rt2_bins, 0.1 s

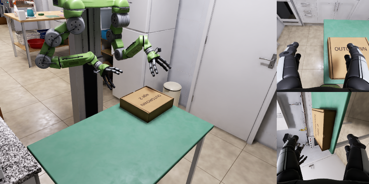R 348 -81 127, 89 18 -41, -40 -8 -91, 126, tips 19 -74 147, 18 74 147, -18 74 147, -18 -74 147. L 556 157 206, 76 0 -65, -1 -100 0, 126, tips 19 74 147, 18 -74 147, -18 -74 147, -18 74 146. Base. Camera 1304 -947 747, -57 67 -48, 73 68 7

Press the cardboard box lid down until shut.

0 126 127 129 129 128 129 0 128 128 128 128 128 128 128 128 128 128 128 128 125 136 129 128 127 128 0 128 128 128 128 128 128 128 128 128 128 128 128 128 128 128
